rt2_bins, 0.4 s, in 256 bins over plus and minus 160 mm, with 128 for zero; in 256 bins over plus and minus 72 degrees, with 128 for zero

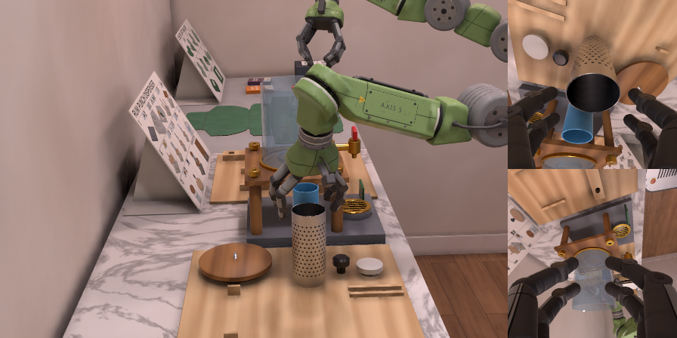R 639 -196 339, 9 57 -82, -99 15 0, 31, tips 19 -24 146, 18 23 146, -18 24 146, -18 -24 147. L 620 293 167, 15 -31 -94, 91 42 0, 85, tips 19 51 147, 18 -50 146, -18 -50 147, -18 50 147. Base. Camera 483 1518 697, 18 -92 -35, -98 -17 -4

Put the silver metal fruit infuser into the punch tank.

0 128 128 128 128 128 128 191 128 128 128 128 128 128 128 128 128 128 128 128 128 128 127 128 128 128 90 128 126 128 128 131 128 128 131 128 128 125 128 128 128 128
